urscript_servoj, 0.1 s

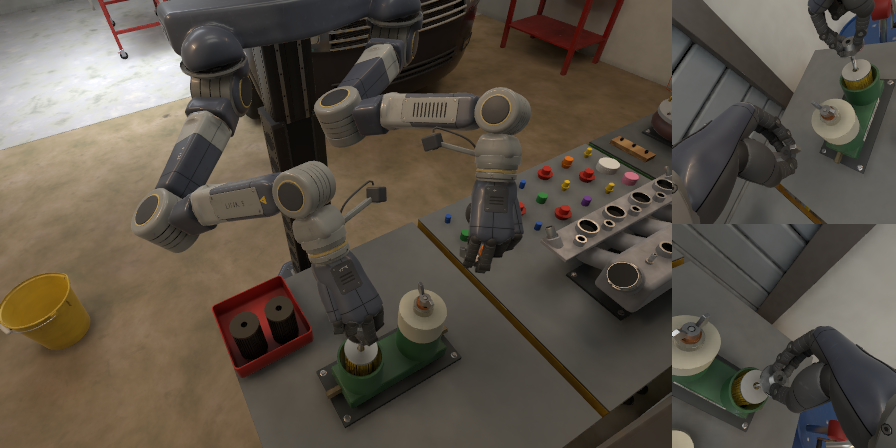R joints 38 72 -64 88 47 -84 35, 600 -189 1063, 0 0 -100, 100 4 0, 14, tips 15 30 124, 24 58 126, 6 59 125, -10 42 56, -22 42 51. L joints -49 85 72 77 -48 -87 -59, 598 34 1089, 0 0 -100, -80 60 0, 11, tips 15 -32 124, 24 -58 125, 6 -59 125, -10 -43 56, -22 -41 51. Torso joints 623. Base. Camera 880 -346 1622, -63 29 -72, 47 88 -6
servoj([0.6646, 1.2609, -1.1160, 1.5327, 0.8193, -1.4687, 0.6165]) # right
rq_move(218) # right
set_thumb([0.015, 0.030, 0.124]) # right
set_index([0.024, 0.058, 0.126]) # right
set_middle([0.006, 0.059, 0.125]) # right
set_ring([-0.010, 0.042, 0.056]) # right
set_little([-0.022, 0.042, 0.051]) # right
servoj([-0.8550, 1.4863, 1.2633, 1.3425, -0.8437, -1.5227, -1.0352]) # left
rq_move(225) # left
set_thumb([0.015, -0.032, 0.124]) # left
set_index([0.024, -0.058, 0.125]) # left
set_middle([0.006, -0.059, 0.125]) # left
set_ring([-0.010, -0.043, 0.056]) # left
set_little([-0.022, -0.041, 0.051]) # left
set_torso([0.623])
set_base([0.000, 0.000, 0.0000])

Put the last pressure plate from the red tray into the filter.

servoj([0.6669, 1.2517, -1.1206, 1.5330, 0.8124, -1.4613, 0.6160]) # right
rq_move(255) # right
set_thumb([0.016, 0.044, 0.120]) # right
set_index([0.022, 0.049, 0.123]) # right
set_middle([0.006, 0.052, 0.122]) # right
set_ring([-0.011, 0.042, 0.057]) # right
servoj([-0.8540, 1.4866, 1.2634, 1.3416, -0.8436, -1.5228, -1.0352]) # left
rq_move(255) # left
set_thumb([0.015, -0.042, 0.122]) # left
set_index([0.023, -0.054, 0.124]) # left
set_middle([0.006, -0.052, 0.122]) # left
set_ring([-0.010, -0.042, 0.056]) # left
